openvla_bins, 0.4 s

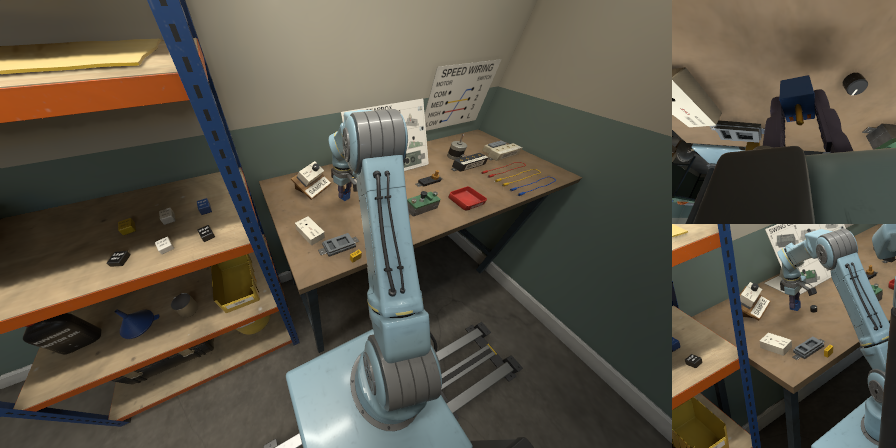R 22 -112 836, -1 71 71, 72 -49 50, 29. Camera 595, 0 -70 -71

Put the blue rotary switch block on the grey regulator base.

127 140 113 126 169 168 64
